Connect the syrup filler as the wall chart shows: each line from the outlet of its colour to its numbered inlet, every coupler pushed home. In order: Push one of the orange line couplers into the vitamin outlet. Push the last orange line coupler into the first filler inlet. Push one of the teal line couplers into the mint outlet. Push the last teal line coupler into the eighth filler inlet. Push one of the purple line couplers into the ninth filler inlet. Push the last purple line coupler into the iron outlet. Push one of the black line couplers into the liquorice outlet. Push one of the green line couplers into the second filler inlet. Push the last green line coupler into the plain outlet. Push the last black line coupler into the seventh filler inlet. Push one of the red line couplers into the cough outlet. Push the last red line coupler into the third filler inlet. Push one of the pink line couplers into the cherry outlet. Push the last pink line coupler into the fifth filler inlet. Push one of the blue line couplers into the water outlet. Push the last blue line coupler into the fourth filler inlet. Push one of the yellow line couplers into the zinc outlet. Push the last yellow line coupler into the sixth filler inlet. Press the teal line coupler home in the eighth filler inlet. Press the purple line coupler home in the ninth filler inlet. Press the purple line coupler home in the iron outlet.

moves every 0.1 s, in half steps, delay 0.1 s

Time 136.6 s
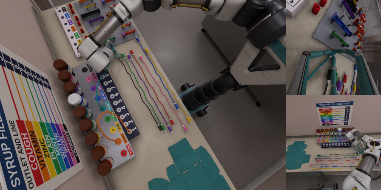C574 R462692379506570571586460532017t500487698i514508700m487509699e516602385

Rt500495502i496497500m499499500
R505504502t500494501i495497500
Rt500500501i497499499m503497499
Rt500506499i491496497m510493497
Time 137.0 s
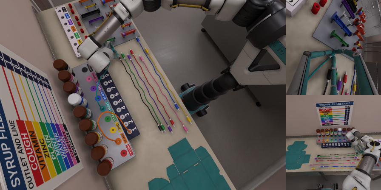C574 R463692379506570571586460532015t500487698i511506700m487509700e516602385

Ri491495496
R505502502t500505498i489494495m510492496
R504496500t500506498i487493495m510491496
R504488498t500507498i486493495m512491495
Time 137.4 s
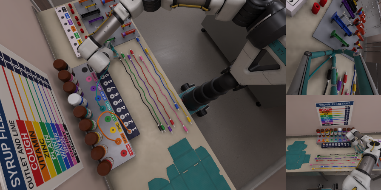C574 R463692379506570571586460532013t500488698i511505699m488509699e516602385

R504478495t500509497i485493495m513490495
R504466491t500511496i485493494m514490494
R502454487i490495496m513490494
R502452487t500509497i496498498m510491495
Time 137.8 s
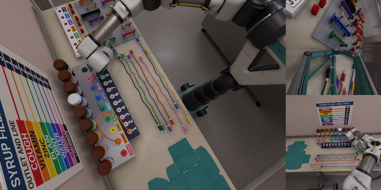C574 R463688379506570571586460532008t500488698i506503698m489508699e516600385

R503458489i497498499
R502468492m510490495
Ri496497499
hold
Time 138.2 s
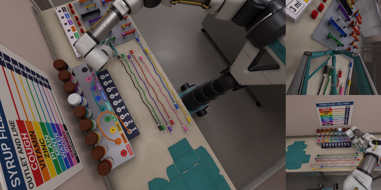C574 R463683377506570571586460533009t500488698i507503698m489508699e516598386

R504494498m509489496
hold
hold
hold
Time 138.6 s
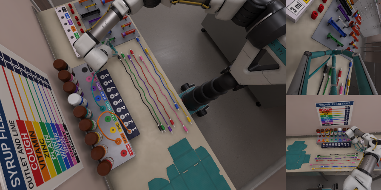C574 R463683377506570571586460532009t500488698i507503698m489508699e516598386

R506484490496504509500i497497499m509488495
R508470477488508520500
R515450456474516537500
R523434438460526553500
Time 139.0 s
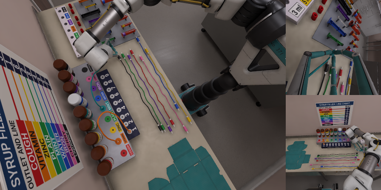C574 R463681375504573569588466532009t500488699i506503698m488508699e516597387

R528426417445536566500
R533428401431546574500t500511496m511487494
R536444390417556574500t500512495i496496498m512486493
R538460384406562571500t500514495i494495498m514485493
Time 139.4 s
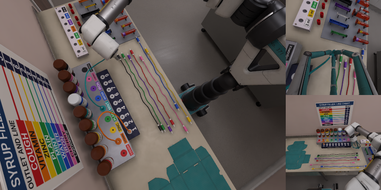C574 R466671358483589541598512514009t500488698i506503698m489507699e523592405

R538478384399566561500m514485492
R536488385396564552500e564512597
R525498391398560539500m514484492
R515504397406552528500
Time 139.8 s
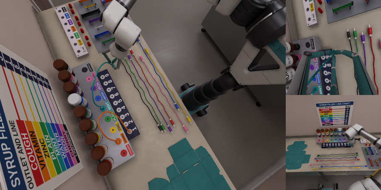C574 R469669338461592501587537467008t500488698i505502698m489507699e532593419

R496512409423538517500i496497498
R479516423441526509500
R463518440463516504500
R456514456t499509497i499500500m509488495
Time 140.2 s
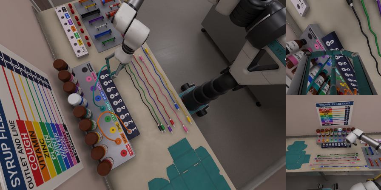C574 R466671324452585477576526440008t500488698i505502698m489507699e534597422

R458508468
R468504479t499510497
R482500487t499511496i499499499m510487495
R492498493
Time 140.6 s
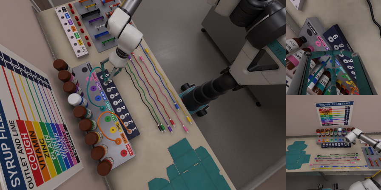C574 R461672320452584475575524438008t500488698i506502698m488507699e532598419

hold
hold
hold
hold
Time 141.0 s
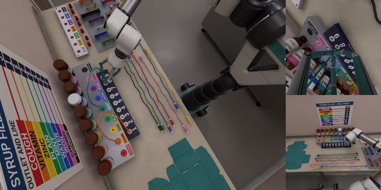C574 R460672319452584475575524438008t500489698i506502698m488507699e531598418

hold
R502504499501500497500
R501510497503500494500
R499516498506500490500
R498516496506500490500
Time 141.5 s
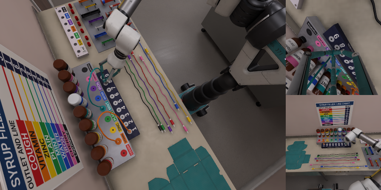C574 R460674319454586476576523439008t500489698i506502698m488507699e530598416

R499516498
R502514499503500496500
R503512501
R504512500
